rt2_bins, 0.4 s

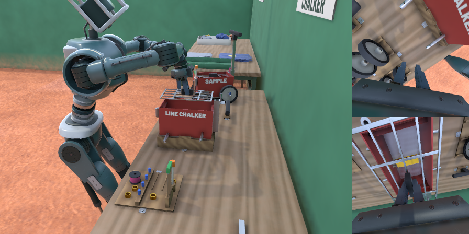R 444 71 1015, 25 -3 -97, 17 99 1, 14. L 423 325 942, 5 -9 -100, -87 -50 0, 24. Base. Camera 388 -1329 1459, 0 92 -38, 100 0 0

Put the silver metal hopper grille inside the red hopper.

0 130 126 117 125 128 128 254 128 128 128 128 128 128 200 128 128 128
